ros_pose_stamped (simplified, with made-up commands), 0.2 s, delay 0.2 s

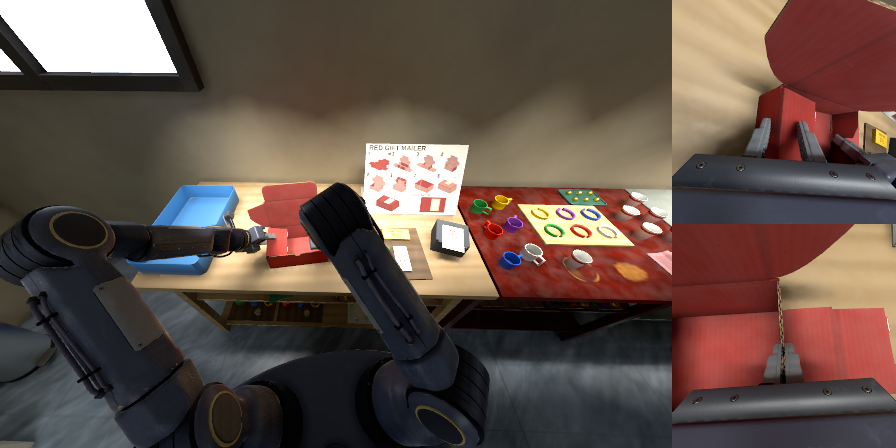R 573 -48 28, 51 -2 -86, 1 -100 3, 3. L 584 160 82, 50 -45 -74, 0 -85 53, 35. Base. Head -9 49. Camera 49 -10 742, 65 -10 -75, -15 -99 0
right_pose: {position: {x: 0.5727, y: -0.0482, z: 0.0283}, orientation: {x: 0.965, y: 0.007, z: 0.263, w: 0.013}}
right_gripper: {position: 0.0030}
left_pose: {position: {x: 0.5845, y: 0.1599, z: 0.0820}, orientation: {x: 0.929, y: 0.073, z: 0.251, w: 0.264}}
left_gripper: {position: 0.0347}
base: {forward: 0.0000, left: 0.0000, turn_left: 0.000}
head: {pan: -0.150, tilt: 0.850}

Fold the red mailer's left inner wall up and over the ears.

right_pose: {position: {x: 0.5715, y: -0.0484, z: 0.0239}, orientation: {x: 0.965, y: 0.010, z: 0.261, w: 0.023}}
right_gripper: {position: 0.0000}
left_pose: {position: {x: 0.5837, y: 0.1517, z: 0.0581}, orientation: {x: 0.963, y: 0.023, z: 0.259, w: 0.070}}
left_gripper: {position: 0.0249}
base: {forward: 0.0000, left: 0.0001, turn_left: 0.000}
